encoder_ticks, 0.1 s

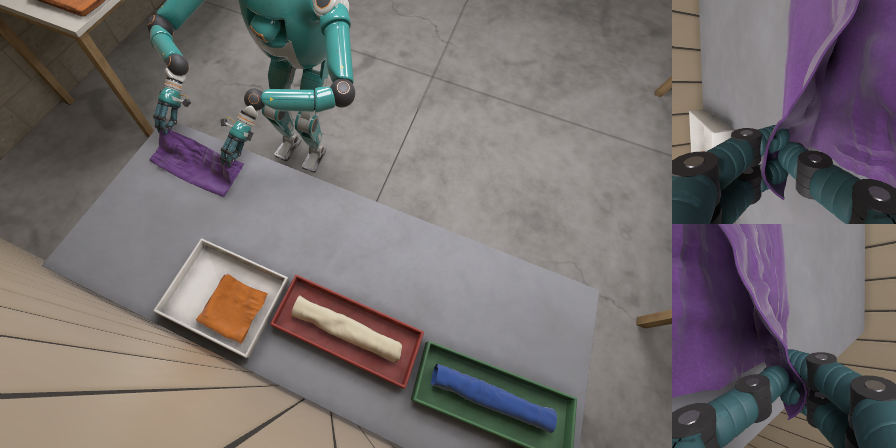R joints 65 48 -41 106 17 -67 61, 671 -153 75, 84 9 -54, 54 -2 84, 0, tips 0 -6 146, 12 4 147, -12 4 148. L joints 77 51 -55 101 21 -64 70, 688 133 74, 83 -9 -55, -56 0 -83, 0, tips 0 5 146, 12 -5 148, -12 -4 147. Torso joints 411. Base. Camera 1178 762 1116, -38 -16 -91, -43 90 2
2788,2594,1587,3251,2244,1285,2743,0,0,-6,146,12,4,147,-12,4,148,2919,2627,1423,3197,2284,1322,2845,0,0,5,146,12,-5,148,-12,-4,147,411,0,0,2048

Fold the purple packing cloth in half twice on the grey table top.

2779,2593,1584,3260,2228,1285,2749,0,0,8,140,12,-6,143,-12,-8,142,2911,2630,1421,3210,2273,1315,2850,0,0,-8,140,12,8,142,-12,7,142,411,0,0,2048
